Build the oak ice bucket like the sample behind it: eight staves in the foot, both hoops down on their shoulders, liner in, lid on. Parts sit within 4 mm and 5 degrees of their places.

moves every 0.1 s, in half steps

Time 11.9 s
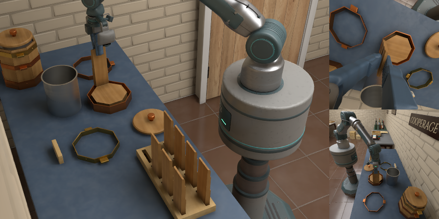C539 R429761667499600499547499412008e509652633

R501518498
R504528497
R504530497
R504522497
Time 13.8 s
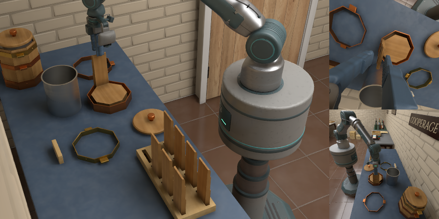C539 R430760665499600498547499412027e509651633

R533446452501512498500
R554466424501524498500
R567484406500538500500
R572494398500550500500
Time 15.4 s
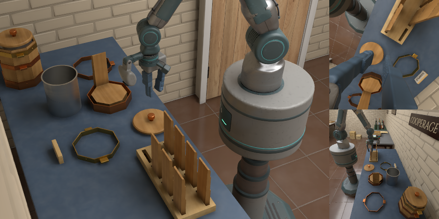C539 R486753582500600501417500444027e545614594

R561504413497540500500
R551506426498526499500
R541508440498512499500
R532510453498504499500
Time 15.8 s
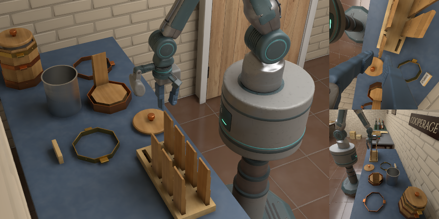C539 R496755567499600501409500458027e550613587

R522510468
R514508480
hold
R503500499
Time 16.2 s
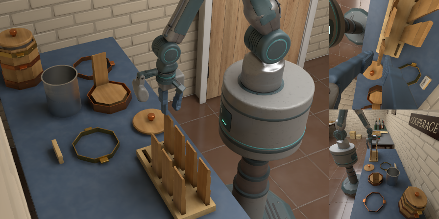C539 R498756563500600500409500458027e550614584

R502498501
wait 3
R501498503
R500498504
hold
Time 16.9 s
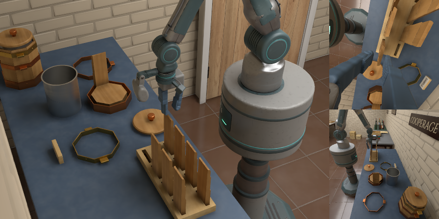C539 R498756564500600500409500458027e550614584

hold
hold
R504516502
R505534504
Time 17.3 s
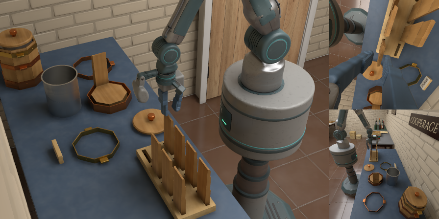C539 R498759564500600500409500458027e549614584

R505542504500502500500
R505540503
R505534503
R504524502
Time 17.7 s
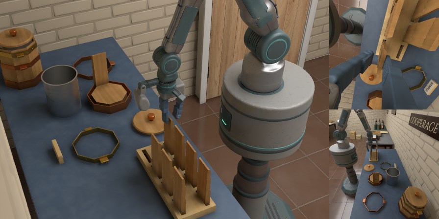C539 R499767564500600500409500459027e542618581

hold
R502500501
hold
R502498501502500501473
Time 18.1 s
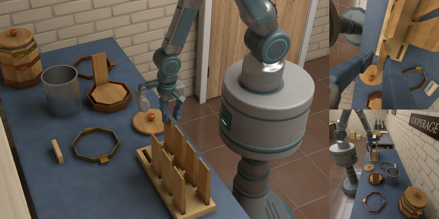C539 R499768564500600500409500459027e540619581

hold
hold
hold
hold
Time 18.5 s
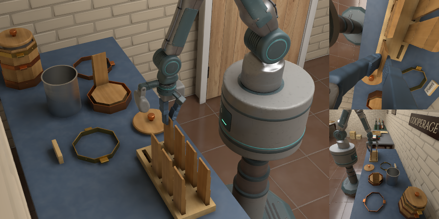C539 R499768564500600501409500459008e540619580

hold
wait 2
R503476503
R501454503
R498430505
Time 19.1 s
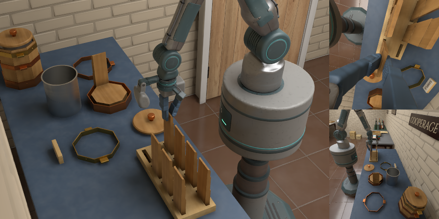C539 R499762564500600501409500459008e544616582

R490418513500496500500
R470424528498482499500
R451442543498466499500
R438468553500450500500
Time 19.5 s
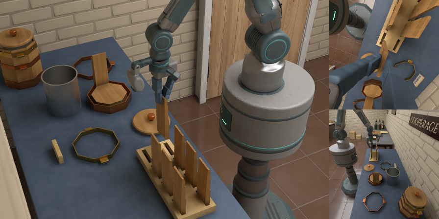C539 R491748571500600499417500444008e552612589

R435486556502440501500
R436496559502436501500
R437496561500436500500
R439496561500436500500
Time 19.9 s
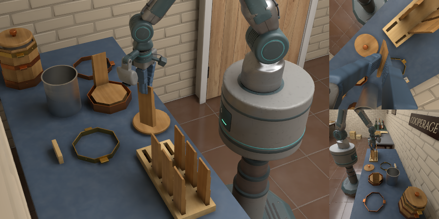C539 R477747584501600499452500412008e545615593

R438496562499436503500
R439498564501436502500
R441498564501436502500
R442498565500436502500
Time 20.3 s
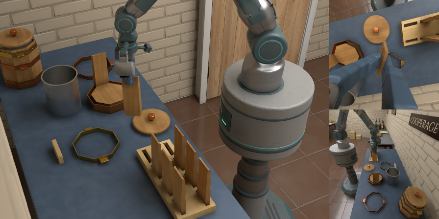C539 R464748598500600499497499400008e537619599

R441496565500436502500
R442496564500436502500
R441496564500434502500
R442496565501434502500
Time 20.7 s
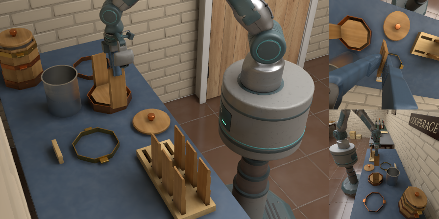C539 R451748612500600498544498410008e528624605

R443496563502436501500
R444496562502436501500
R441498563500436503500
R440498564500436503500
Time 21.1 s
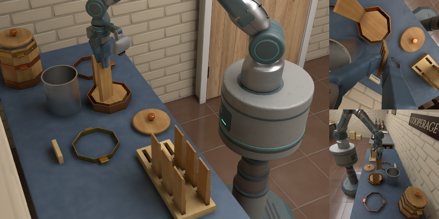C539 R438748626501600498580498440008e520632611

R440500563500438503500
R439516561501450502500
R442532562501464502500
R451538567501480502500
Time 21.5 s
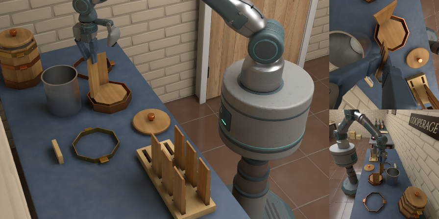C539 R425753640501600498595498470008e510644619

R464530571
R476518566
R484508553
R490502536
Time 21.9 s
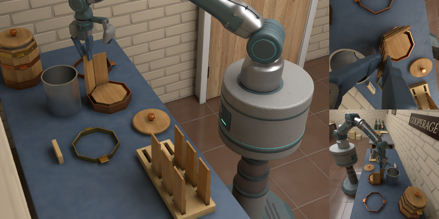C539 R420757653501600498596499471008e504655626

R496500522
R499498511
hold
hold
hold
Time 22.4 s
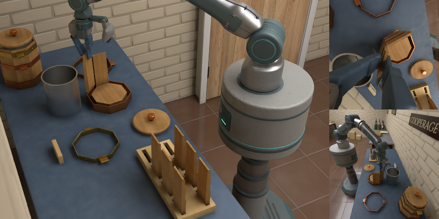C539 R419757655500600498596499471008e504657628

hold
hold
R505496496
hold
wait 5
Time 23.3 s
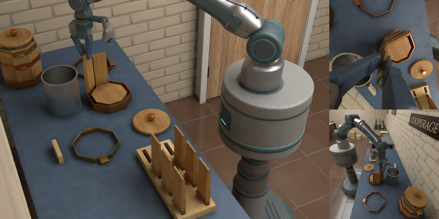C539 R419757655500600498596499471008e504656628

R506498500
R507502504
R508506506
R505508503
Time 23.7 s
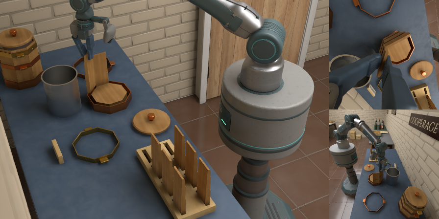C539 R420759656500600498596499471008e504657628

R504508499
R503506497
R503506497
R501508498
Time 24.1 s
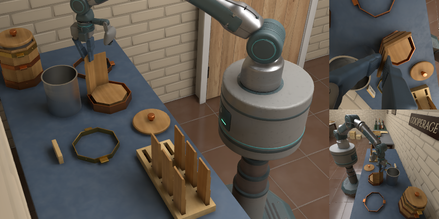C539 R420761656500600498596499471008e504657628

R502518499
R504528499
R503528497
R503522497
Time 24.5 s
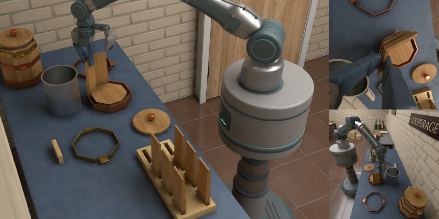C539 R420767656500600498596499471008e502660629

R503510497
hold
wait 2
R504500499500500500519
R504498499
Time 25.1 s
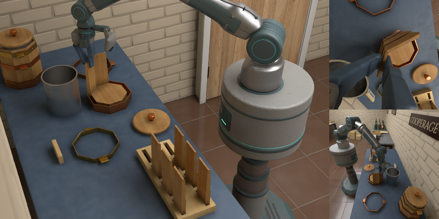C539 R420768656500600498596499471008e502661629

hold
hold
hold
hold
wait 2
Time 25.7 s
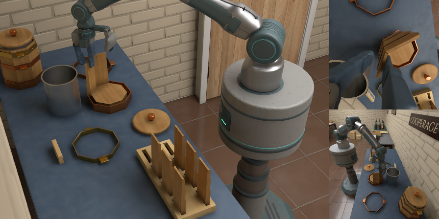C539 R420768656500600498596499471027e502661629

R504476499
R507454496
R511436488
R518434476500502500500
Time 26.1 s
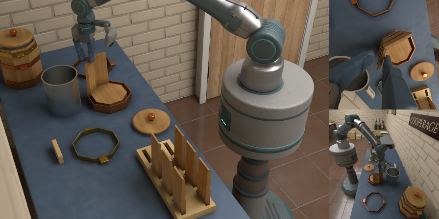C539 R421761655500600498596499471027e504656628

R532448447500514500500
R548468418500530500500
R556484405502548499500
R556492402501560497500
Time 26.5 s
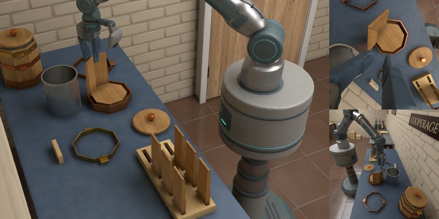C539 R430753640500600499587500452027e512642620

R555498401499564498500
R555498402499564498500
R556498404499564499500
R555498403498566499500
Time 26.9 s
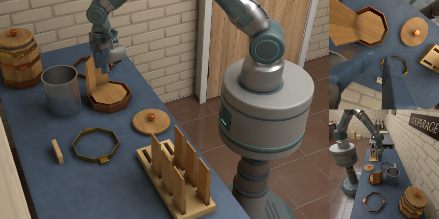C539 R441753620500600499556500417027e519632609

R556498403498566499500
R556498403500564500500
R555498403501564498500
R554496402499566498500
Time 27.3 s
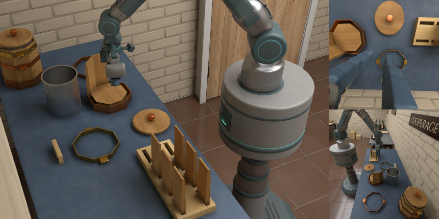C539 R452753599500600500511500401027e526626599

R555498404498566500500
R557498403498566500500
R556498404498566500500
R554498404500566498500
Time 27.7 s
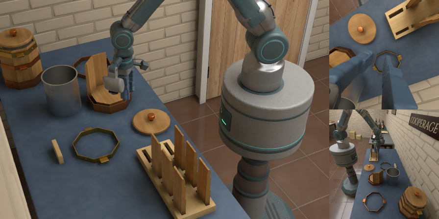C539 R463753578500600500463500407027e532622590

R554498403499564498500
R555498404500564500500
R555498405498566501500
R555498405497562500500
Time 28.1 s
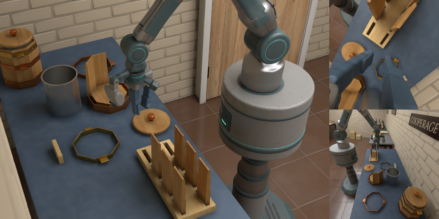C539 R475753557500600501424500435027e538620581

R550500411497550500500
R546504420498534499500
R538508434498518499500
R531512448498508499500
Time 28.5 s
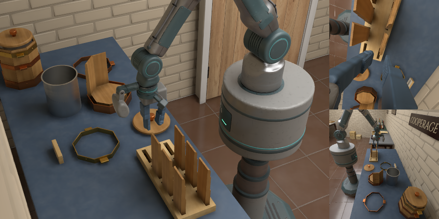C539 R484754540500600501409500458027e542620573

R523510466
R514508480
hold
hold
